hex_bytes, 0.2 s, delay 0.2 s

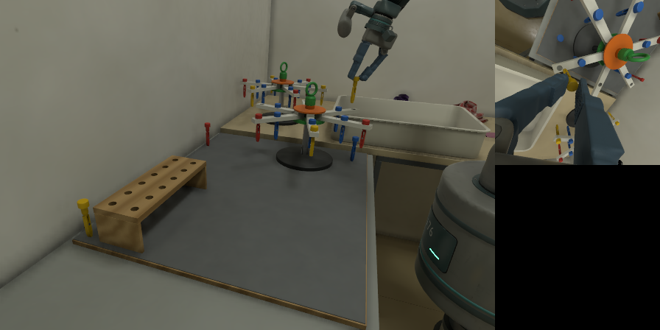R 333 141 1003, -31 95 1, -95 -31 7, 17. Base. Camera 409, 1 41 91, 100 -3 0

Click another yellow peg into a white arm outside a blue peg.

8037FF806800800800E66800800800
